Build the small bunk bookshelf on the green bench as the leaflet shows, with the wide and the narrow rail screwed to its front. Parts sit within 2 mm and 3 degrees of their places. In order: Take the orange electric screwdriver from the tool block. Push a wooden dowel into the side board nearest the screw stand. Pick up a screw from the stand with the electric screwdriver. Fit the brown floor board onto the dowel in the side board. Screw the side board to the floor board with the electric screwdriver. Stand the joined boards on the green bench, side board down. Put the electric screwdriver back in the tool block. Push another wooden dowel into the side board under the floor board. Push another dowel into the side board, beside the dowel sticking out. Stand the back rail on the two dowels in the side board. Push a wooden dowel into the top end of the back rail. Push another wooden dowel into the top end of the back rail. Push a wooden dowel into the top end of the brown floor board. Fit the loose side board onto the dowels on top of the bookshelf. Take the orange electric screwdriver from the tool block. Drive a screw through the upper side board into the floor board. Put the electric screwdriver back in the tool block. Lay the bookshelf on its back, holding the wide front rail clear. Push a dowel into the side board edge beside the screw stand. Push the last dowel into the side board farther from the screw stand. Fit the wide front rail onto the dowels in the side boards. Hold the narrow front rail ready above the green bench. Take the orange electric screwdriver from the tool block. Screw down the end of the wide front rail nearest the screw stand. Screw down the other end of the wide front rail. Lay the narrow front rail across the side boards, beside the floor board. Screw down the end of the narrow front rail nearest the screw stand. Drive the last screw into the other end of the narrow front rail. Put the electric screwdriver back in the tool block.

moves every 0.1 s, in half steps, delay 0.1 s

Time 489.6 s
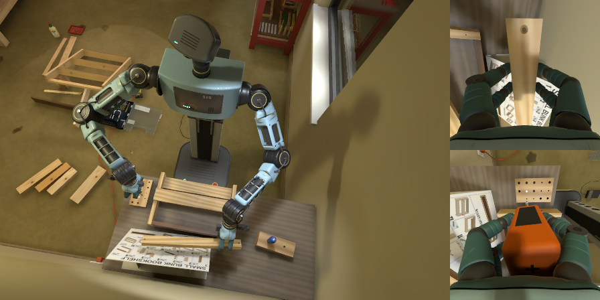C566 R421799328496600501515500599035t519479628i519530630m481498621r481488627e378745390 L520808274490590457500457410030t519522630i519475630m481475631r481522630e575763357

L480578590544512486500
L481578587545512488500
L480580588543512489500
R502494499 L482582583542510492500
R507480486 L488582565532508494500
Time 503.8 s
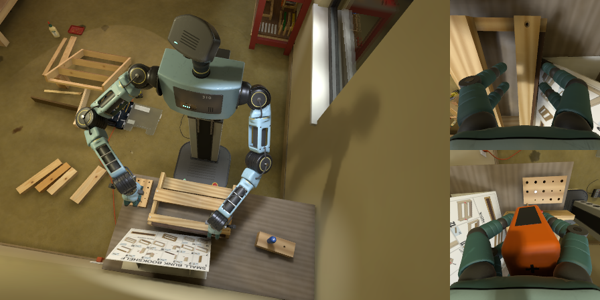C566 R416810327496600500517501599035t519479628i519530630m481498621r481488627e378747392 L510831296497600500486500401055t519535631i519463631m481464631r481535631e560766355

R482538531 L441460606496494510500
R494520513 L437470610496492510500
L435472611496492510500e508534542
L435472611496492512500
L436472612496494512500
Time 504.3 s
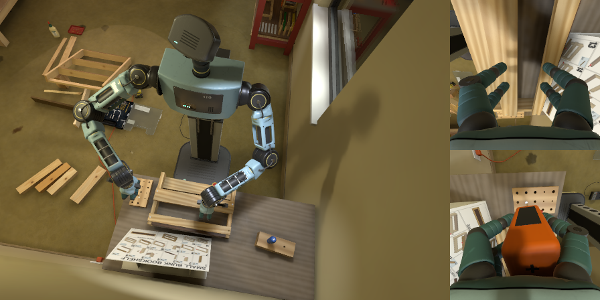C566 R414816330497600500517500599035t519479628i519530630m481498621r481488627e376748395 L498824316491599495491494401054t519535631i519464631m481464631r481535631e566773363

L437472610496494510500
L443476599496494510500
L451480582497494508500
L470488553498496505500
L487494527
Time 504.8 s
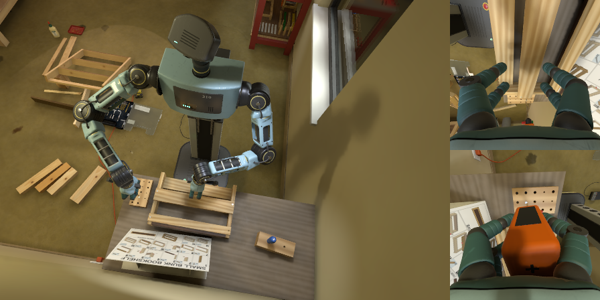C566 R414816330497600500517500599035t519479628i519530630m481498621r481488627e376748395 L484819338484598491496490401054t519535631i519464631m481464631r481535631e564778369

hold
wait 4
L503500501
hold
hold
R500504500
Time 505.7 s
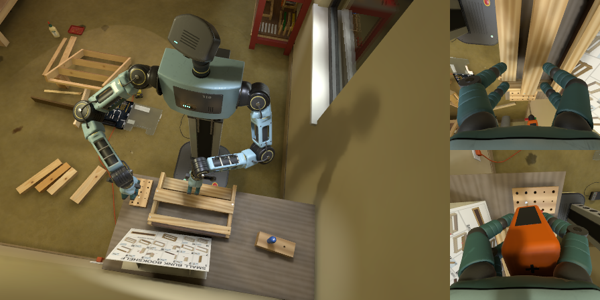C566 R414816330496600500517500599035t519479628i519530630m481498621r481488627e376748395 L484818338483598491496490401054t519535631i519464631m481464631r481535631e564778370

R499510498
R500514500
R501514502
R503510503
Rm500476477
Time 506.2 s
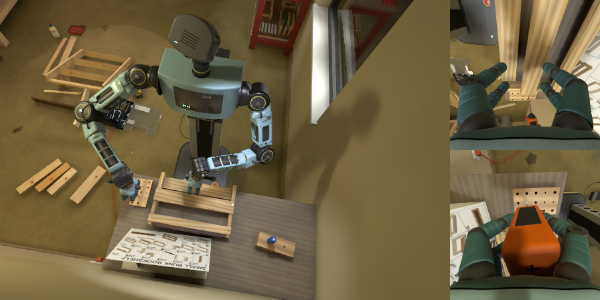C566 R413818330496600500517500599035t519479628i519530630m481498621r481488627e377749395 L484818338483598491496490401054t519535631i519464631m481464631r481535631e564778370

hold
hold
hold
R499506503
hold
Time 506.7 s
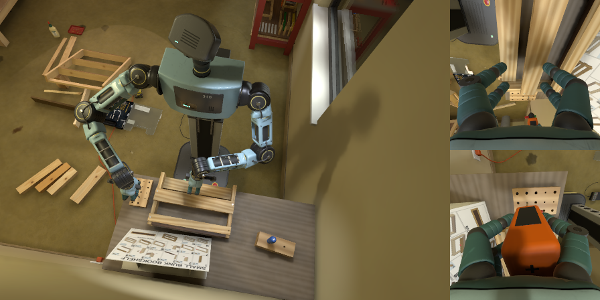C566 R414818330496600500517500599035t519479628i519530630m481498621r481488627e377749394 L484819338483598491496490401054t519535631i519464631m481464631r481535631e564778370

R499502503
R501494502
R501482502
R501468502
R501450502
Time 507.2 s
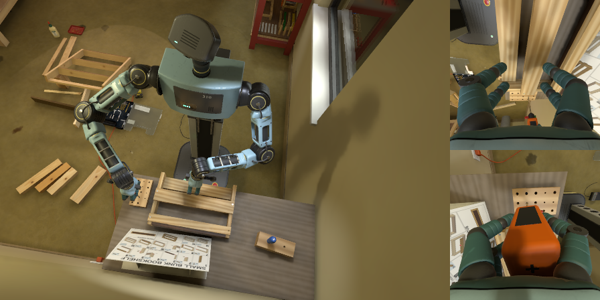C566 R413817330496600500517500599035t519479628i519530630m481498621r481488627e377748395 L484819338483598491496490401054t519535631i519464631m481464631r481535631e564778370

R503436503
R505424502
R503414501
R503426501
R503452501
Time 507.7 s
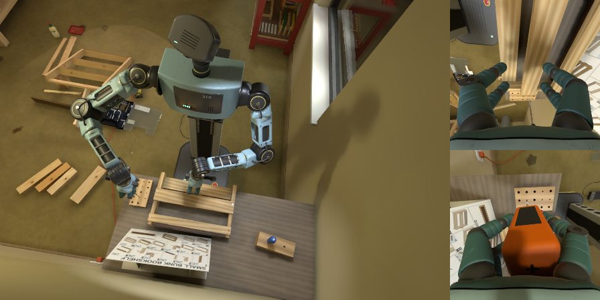C566 R413803330496600500517501599035t519479628i519530630m481498621r481488627e375744395 L484819338483598491496490401054t519535631i519464631m481464631r481535631e564778370

hold
R503492501
hold
hold
hold
hold
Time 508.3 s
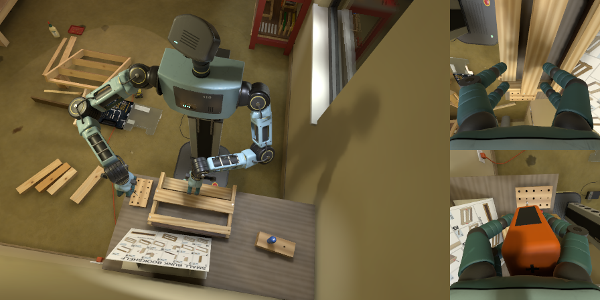C566 R413799330496600500517500599035t519479628i519530630m481498621r481488627e374743394 L484819338483598491496490401054t519535631i519464631m481464631r481535631e564778370

R503496501
hold
hold
R496492500500510500500
R486488497500518500500
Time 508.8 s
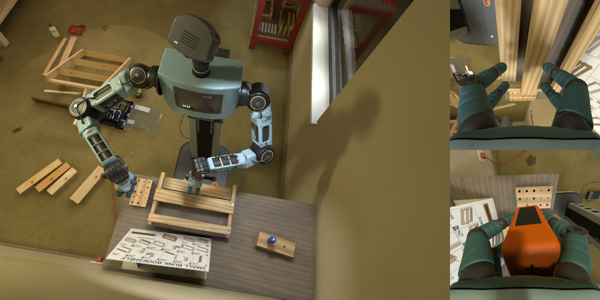C566 R413799329497600500518500598035t519479628i519530630m481498621r481488627e375743394 L484819338483598491496490401054t519535631i519464631m481464631r481535631e564778370

R474482493500530500500
R466480490501536502500
R463478489501540502500
R462476487501540502500
R462476487501540502500
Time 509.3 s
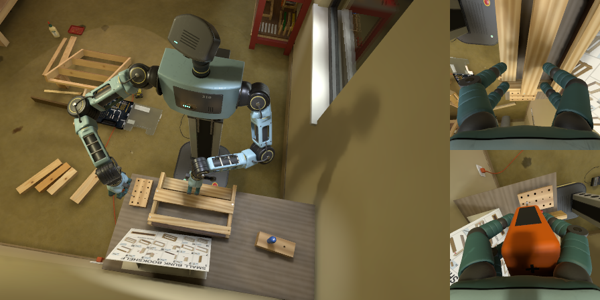C566 R406795327497600502543500590035t519479628i519530630m481498621r481488627e374741395 L484819338483598491496490401054t519535631i519464631m481464631r481535631e564778370

R462476487501540502500
R463476489501542502500
R463476489501540502500
R468478491501536502500
R474482493501530502500
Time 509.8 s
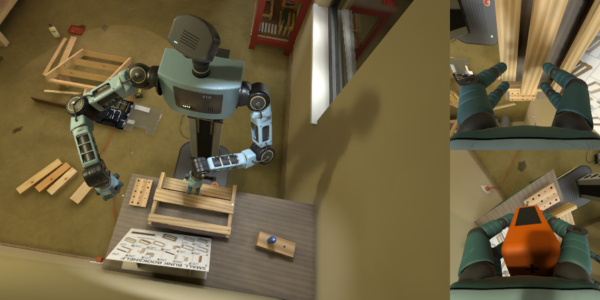C566 R397791324497600504567499574035t519479628i519530630m481498621r481488627e373740394 L484819338483598491496490401054t519535631i519464631m481464631r481535631e564778370

R485488495
R493492499499508503500
hold
hold
hold
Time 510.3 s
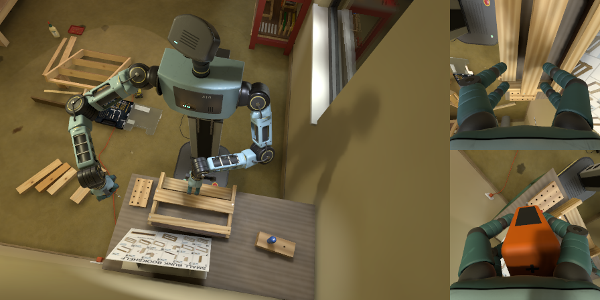C566 R395790323496600504573500568035t519479628i519530630m481498621r481488627e373739394 L484819338483598491496490401054t519535631i519464631m481464631r481535631e564778370

B500501501
B500505509
R505496502 B499512525
B498520543
B497527556
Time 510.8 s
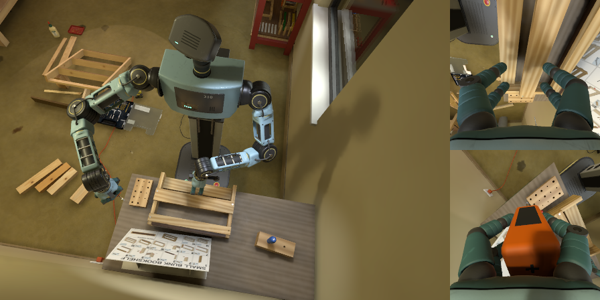C566 R410790315496600503567500574035t519479628i519530630m481498621r481488627e381740386 L497819337485598489505490401054t519535631i519464631m481464631r481535631e573778374

B497531564
B497533566
B497531563
B497526553
B498518539
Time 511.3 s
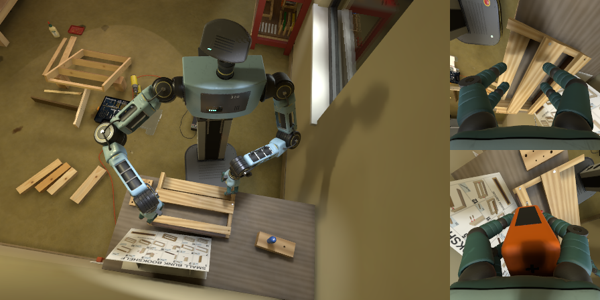C566 R453790300494600502550501587035t519479628i519530630m481498621r481488627e410739362 L533819340486598486526490404054t519535631i519464631m481464631r481535631e600778394

B499510522
B500505511
Rm500476478 B502507516
B505515533
B506523550
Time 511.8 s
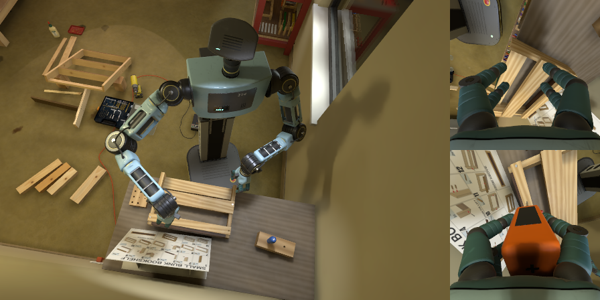C566 R470790294496600502541500591035t519479628i519530630m481498621r481488627e422739353 L547818343489598485535490407054t519535631i519464631m481464631r481535631e608778401

R520492503501500502500 B507529561
B508532566
B508531566
B506528560
B505522548
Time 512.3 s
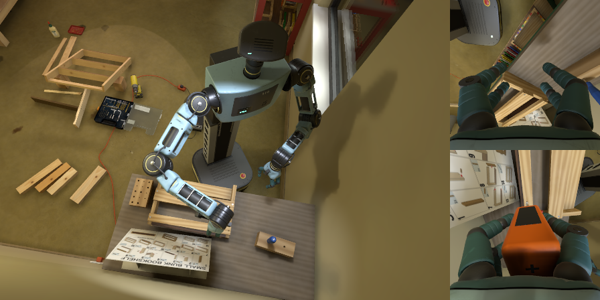C566 R519790288494600501520500598035t519479628i519530630m481498621r481488627e459739333 L583819351491598483554490417054t519535631i519464631m481464631r481535631e629778423

B504515532
B502506515
hold
hold
hold
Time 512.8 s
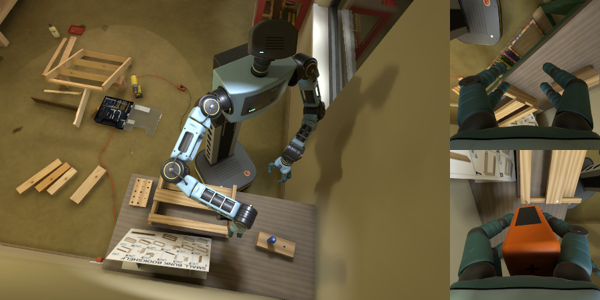C566 R530790288494600501515500599035t519479628i519530630m481498621r481488627e469739330 L590819355493598482559490420054t519535631i519464631m481464631r481535631e633778430

hold
hold
R514502503
R520510501498500501500
R515522500
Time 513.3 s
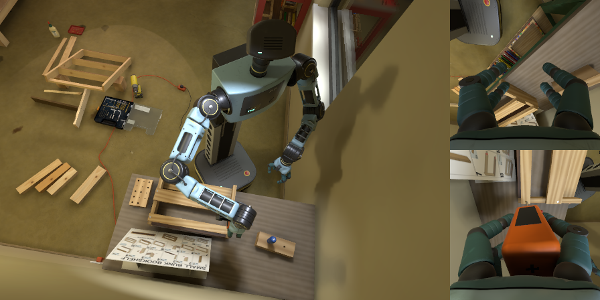C566 R532791287494600500515500599035t519479628i519530630m481498621r481488627e471740329 L591819355493598482559490420054t519535631i519464631m481464631r481535631e633778430

R509526501
R503520503
hold
hold
hold
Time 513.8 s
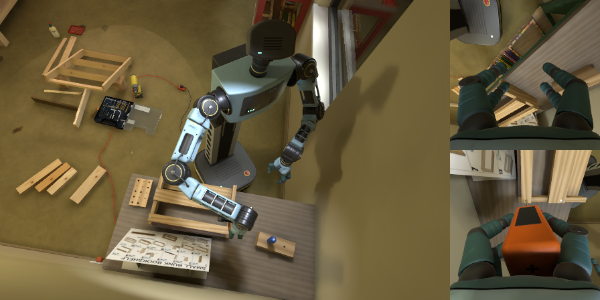C566 R533795287494600500515501599035t519479628i519530630m481498621r481488627e472741329 L590819355493598482559490420054t519535631i519464631m481464631r481535631e633778429

hold
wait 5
R499502503
R498508501
R497514499
R500516500
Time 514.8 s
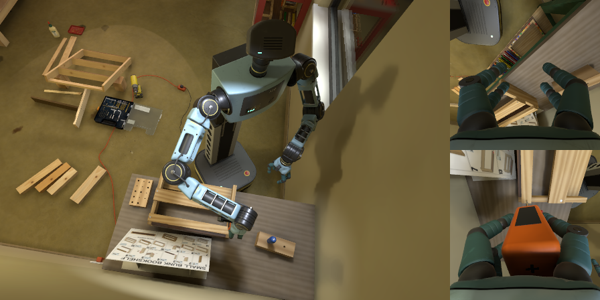C566 R532796287494600500515501599035t519479628i519530630m481498621r481488627e472742330 L590819355493598482559490420054t519535631i519464631m481464631r481535631e633778429

R501516502
R502516504
hold
hold
hold
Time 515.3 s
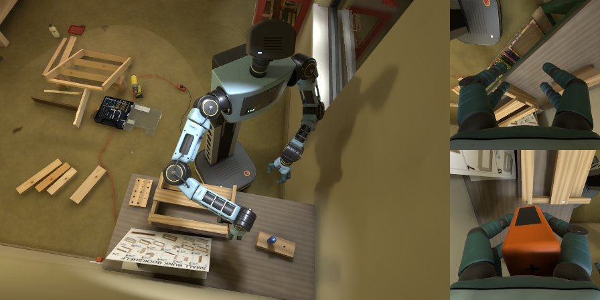C566 R532800287494600500515501599035t519479628i519530630m481498621r481488627e472743330 L590819355493598482559490420054t519535631i519464631m481464631r481535631e633778429

hold
R499506503
R501516502
R502522504
R502520504
R502516504
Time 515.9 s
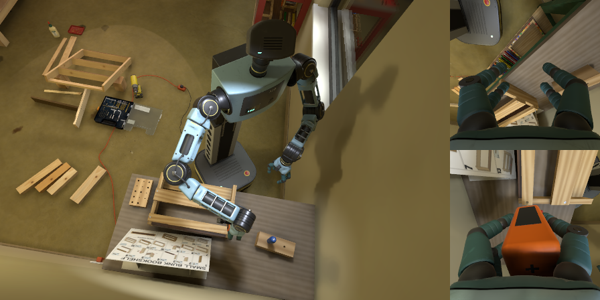C566 R532804287494600500515501599035t519479628i519530630m481498621r481488627e472744330 L590819355493598482559490420054t519535631i519464631m481464631r481535631e633778429

R500510504
R500510504
hold
R498508501500502500500
R498508501
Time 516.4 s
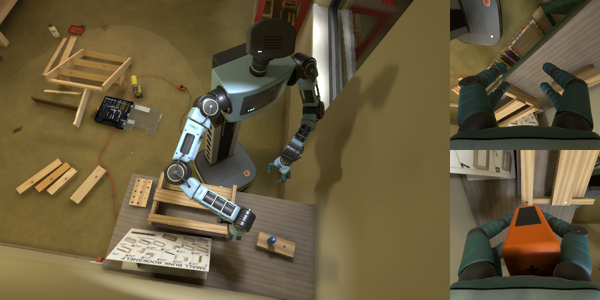C566 R533804287494600500514501599035t519479628i519530630m481498621r481488627e473744330 L591818355493598482559490420054t519535631i519464631m481464631r481535631e633778429

hold
hold
hold
hold
R499508503
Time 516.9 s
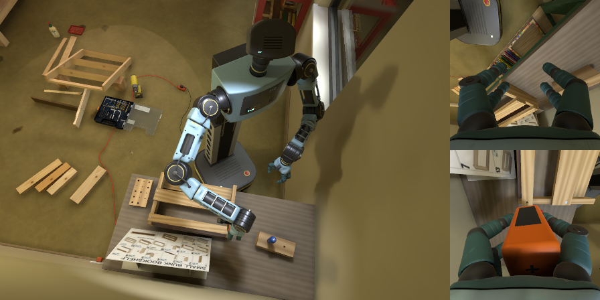C566 R533804287494600500515501599035t519479628i519530630m481498621r481488627e473745330 L591819355493598482559490420054t519535631i519464631m481464631r481535631e633778429

R499512503
R499518503
R499522503
R499524503
R498526501m500476476
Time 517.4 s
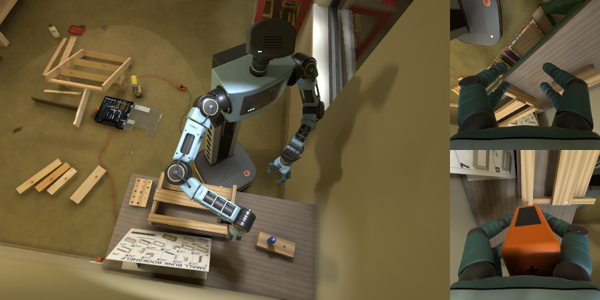C566 R533805287494600500515501599035t519479628i519530630m481498621r481488627e473745330 L591818356493598482559490420054t519535631i519464631m481464631r481535631e633778429

R496526502
R496528502
R496528502
hold
R496528502
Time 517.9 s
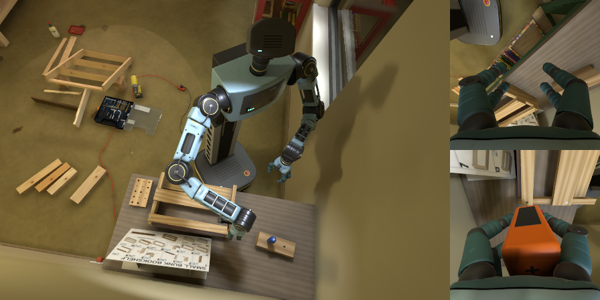C566 R533805287494600500515501599035t519479628i519530630m481497621r481488627e474745330 L591818356493598482559490420054t519535631i519464631m481464631r481535631e633778429

hold
R496528500
R496528500
hold
R496528502
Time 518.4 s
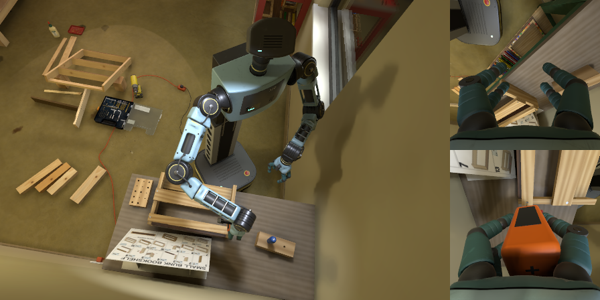C566 R533806287494600500515501599035t519479628i519530630m481497621r481488627e474745330 L591818356493598482559490420054t519535631i519464631m481464631r481535631e633778429

R496528502
R496530502
hold
hold
hold
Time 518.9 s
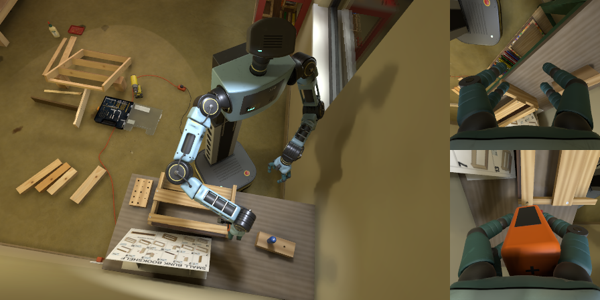C566 R533806287494600499515501599035t519479628i519530630m481497621r481488627e474745330 L591818356493598482559490420054t519535631i519464631m481464631r481535631e633778429

R496528500
R496528500
R496530502
hold
hold
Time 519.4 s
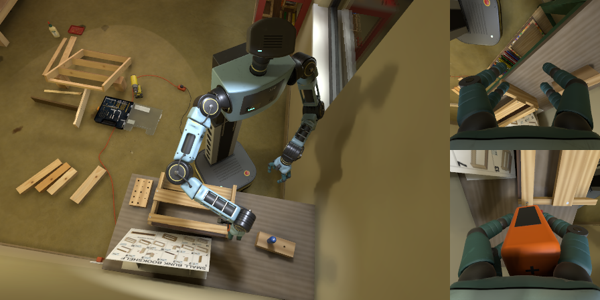C566 R533807287494600500514501599035t519479628i519530630m481497621r481488627e474745330 L591818356493598482559490420054t519535631i519464631m481464631r481535631e633778429

hold
R496530500
hold
hold
R496530502
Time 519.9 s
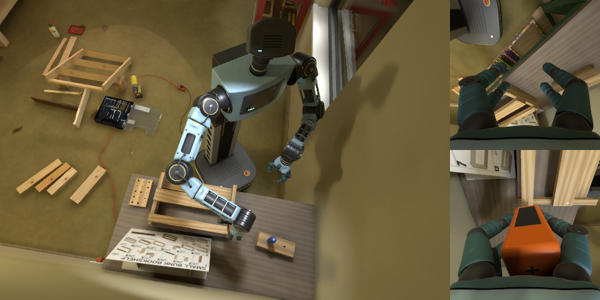C566 R533807287494600500514501599035t519479628i519530630m481497621r481489627e474746330 L591818356493598482559490420054t519535631i519464631m481464631r481535631e633778429

hold
hold
R496530500
R496530500501502497500
hold
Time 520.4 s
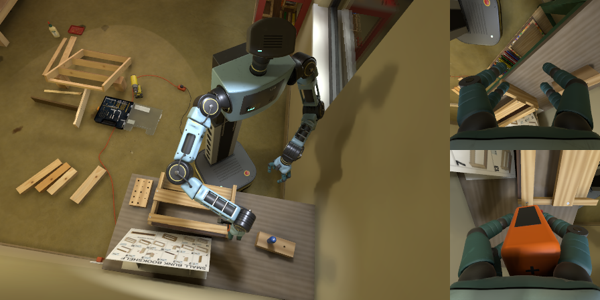C566 R533807287494600499514501599035t519479628i519530630m481497621r481489627e474746330 L591818356493598482559490420054t519535631i519464631m481464631r481535631e633778429

hold
hold
R496530502
hold
hold
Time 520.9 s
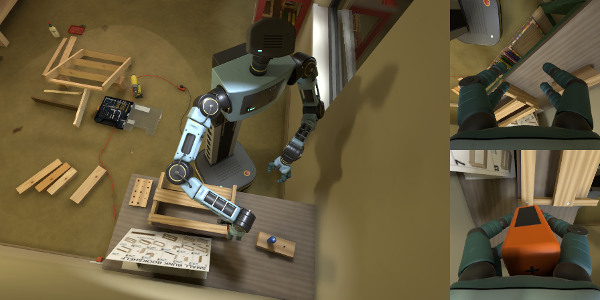C566 R533808287494600500514501599035t519479628i519530630m481498621r481489627e474746330 L591818356493598482559490420054t519535631i519464631m481464631r481535631e633778429

hold
R496530500
hold
hold
hold
